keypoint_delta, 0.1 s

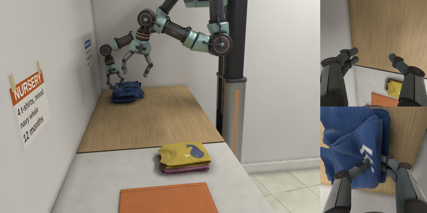R -286 441 1633, 18 98 2, -98 18 -9, 17, tips 0 -17 145, 12 16 146, -12 17 147. L -119 253 1180, -27 96 12, 96 26 8, 71, tips 0 45 146, 12 -43 146, -12 -44 147. Base. Camera 518, -1 33 94, 100 4 0

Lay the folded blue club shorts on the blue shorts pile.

R499500499512499502482503499t500489501i500507500m500507500 L500500500504501501496499500t500500500i500500500
